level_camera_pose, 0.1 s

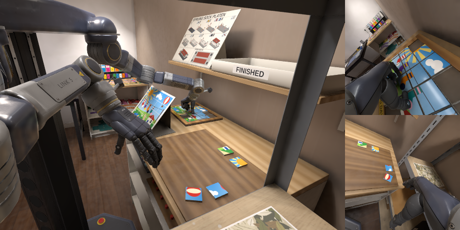R -91 283 401, 0 100 0, 97 0 -26, 96, tips 15 -12 123, 21 106 124, 4 106 125, -13 107 122, -28 104 102. L 117 444 1108, 0 100 0, 40 0 -92, 28, tips 16 -17 107, 16 -77 108, 6 -44 65, -10 -42 57, -22 -42 52. Base. Camera 458, 0 39 92, 100 -1 0
R477571350500600500597500474096t500500500i500500500m500500500r500500500l500500500 L529611527500600500540500408028t500500500i500500500m500500500r500500500l500500500 B500500500

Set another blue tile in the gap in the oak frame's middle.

L529611527499600500540500408013t500496499i501505499m500500501
